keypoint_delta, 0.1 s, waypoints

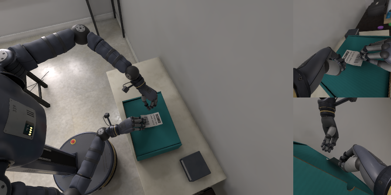R -20 806 293, 86 47 22, 45 -89 12, 0, tips 15 43 123, 21 52 126, 5 53 125, -12 45 121, -27 49 109. L 12 789 370, -1 95 -30, -90 12 41, 0, tips 15 -42 123, 21 -51 126, 4 -50 125, -13 -51 122, -28 -53 109. Base. Camera 950, 0 88 48, 100 0 0

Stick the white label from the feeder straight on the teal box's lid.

R501504499499500500499500500t505528485i499480491m499491496r501496498l500501500 L501500496499501505499501505t501498499i500502499m500500500r500500500l500500500 B500500500
